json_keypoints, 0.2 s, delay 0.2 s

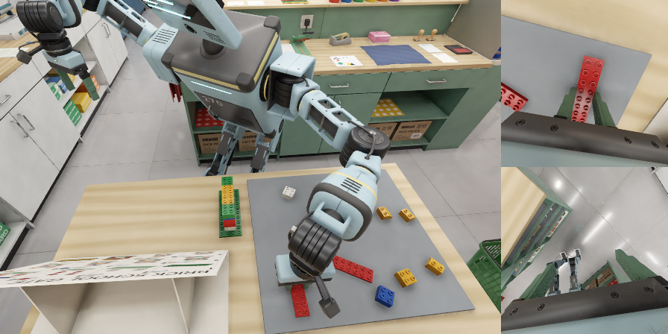R 434 -313 220, 0 0 -100, 0 -100 0, 110. L 573 501 20, 1 0 -100, 57 -82 0, 31. Base. Camera 789 495 625, -60 -33 -73, -49 87 0
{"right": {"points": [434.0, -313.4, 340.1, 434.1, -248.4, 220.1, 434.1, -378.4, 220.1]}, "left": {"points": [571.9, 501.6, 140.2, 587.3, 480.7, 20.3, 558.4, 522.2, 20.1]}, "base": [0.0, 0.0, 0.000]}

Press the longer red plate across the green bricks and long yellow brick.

{"right": {"points": [434.2, -313.4, 340.1, 434.3, -248.4, 220.1, 434.2, -378.4, 220.1]}, "left": {"points": [569.6, 495.1, 193.3, 576.6, 486.1, 73.4, 564.8, 503.0, 73.2]}, "base": [0.0, -0.1, 0.000]}
